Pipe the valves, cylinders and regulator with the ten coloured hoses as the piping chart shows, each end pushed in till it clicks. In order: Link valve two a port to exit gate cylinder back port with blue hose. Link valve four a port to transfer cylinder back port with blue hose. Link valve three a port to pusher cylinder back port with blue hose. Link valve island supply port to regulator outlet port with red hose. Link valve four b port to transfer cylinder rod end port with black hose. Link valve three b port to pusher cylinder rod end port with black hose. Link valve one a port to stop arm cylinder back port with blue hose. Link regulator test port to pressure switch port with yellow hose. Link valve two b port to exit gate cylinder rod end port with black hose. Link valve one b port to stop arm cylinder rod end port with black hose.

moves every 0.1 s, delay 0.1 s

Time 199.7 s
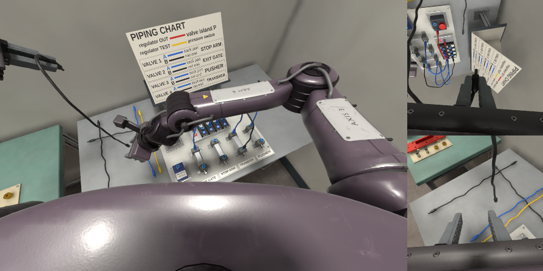C562 R436618299429570506509501600043e559560313 L405562334550572548463468587011e370547236 E500562

hold
hold
hold
hold
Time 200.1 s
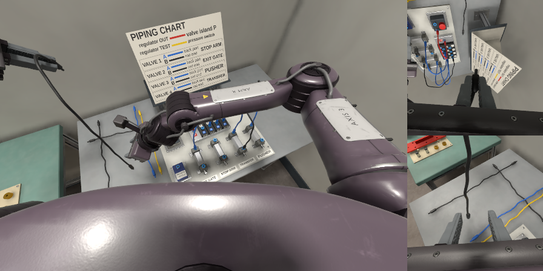C562 R436619299429570506509501600043e559560313 L405562334550572548463468587011e370547236 E500562

hold
hold
hold
hold
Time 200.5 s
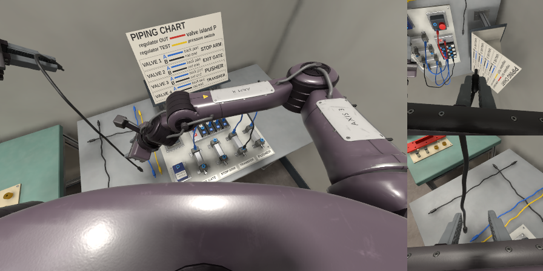C562 R436619299429570506509501600043e559560313 L405562334550572548463468587011e370547236 E500562

hold
hold
hold
hold
